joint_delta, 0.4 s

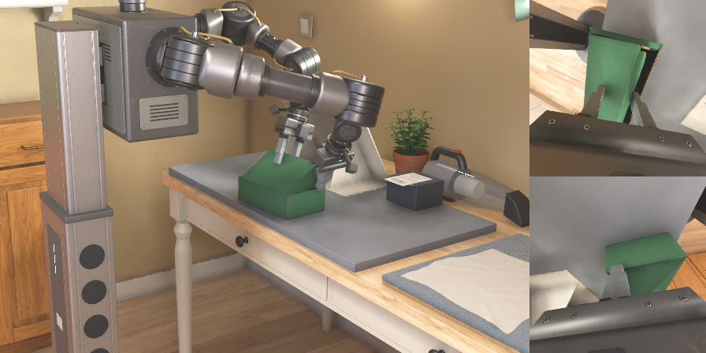R joints 75 29 -90 88 -62 4 49, 530 -108 105, -6 44 -90, -99 -14 0, 0. L joints 96 -3 -121 72 -63 35 85, 496 22 144, -33 -5 -94, 93 13 -34, 46. Torso joints 775. Base. Camera -627 -1717 733, 50 82 -29, 86 -52 1

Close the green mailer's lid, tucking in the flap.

R497495496493500497498500 L461435405329492669394506 B500500500
